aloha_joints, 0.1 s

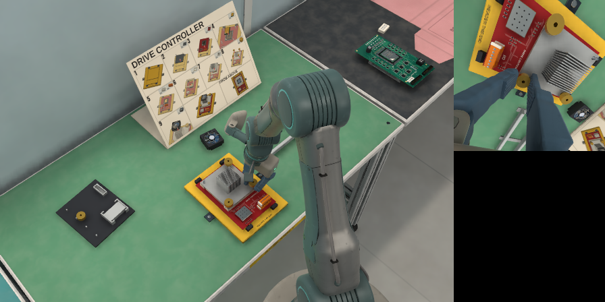R joints 22 29 123 9 22 43, 465 -162 52, 10 2 -99, 96 27 11, 22. Torso joints 175. Base. Camera -120 407 1273, 46 -38 -80, -63 -78 1
[0.389, 0.514, 2.155, 0.163, 0.389, 0.754, 0.24, 0.175, 0.000, 0.000, 0.000]

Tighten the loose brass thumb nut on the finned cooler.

[0.378, 0.511, 2.164, 0.066, 0.355, 1.305, 0.01, 0.175, 0.000, 0.000, 0.000]
